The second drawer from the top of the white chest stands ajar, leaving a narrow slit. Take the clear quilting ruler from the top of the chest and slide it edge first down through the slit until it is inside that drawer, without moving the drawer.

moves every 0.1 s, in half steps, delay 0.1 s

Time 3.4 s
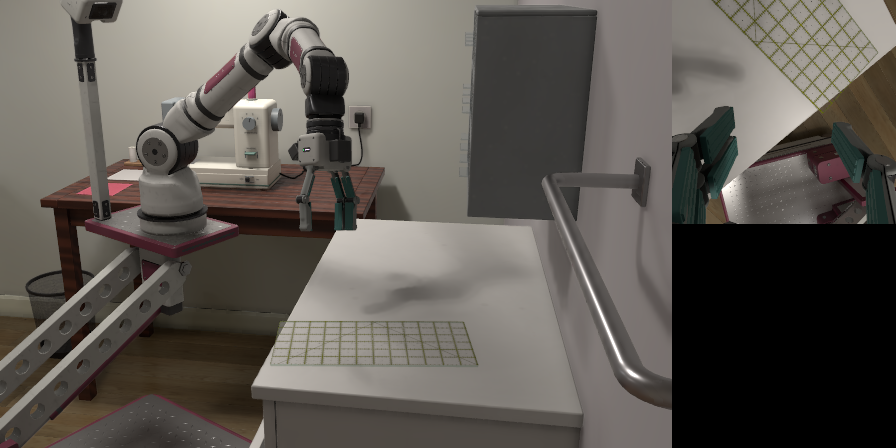C518 R496593538501595470424481438072e469523641

R512534456507552472460
R513532458507552472460
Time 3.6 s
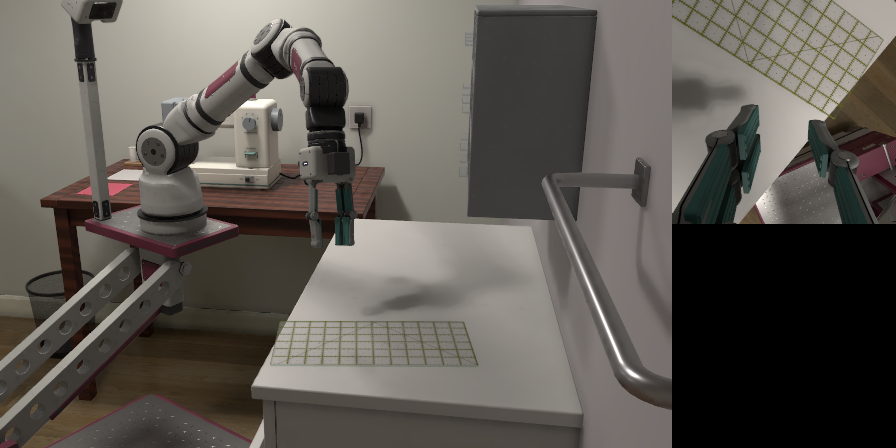C518 R497597533505596472411491454030e470528635

R512534456508552474500e507544453
R512536454510552473500e505548452
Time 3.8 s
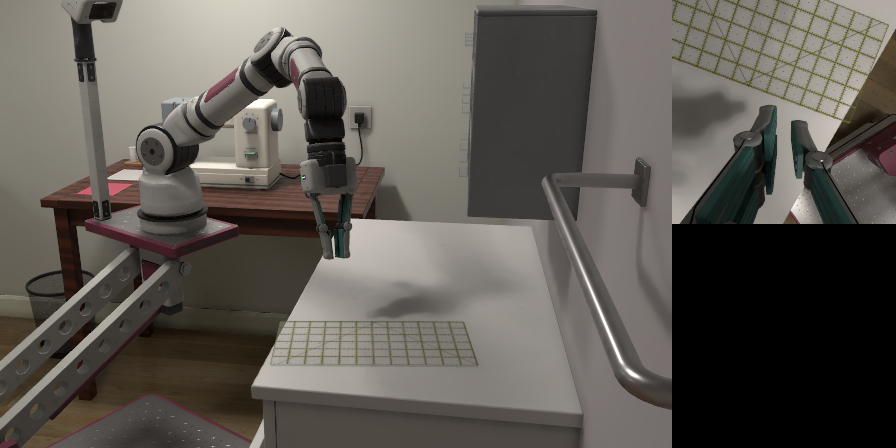C518 R499600530508596473405499468012e471532630

R512536456509552472500
R512536456509552472500
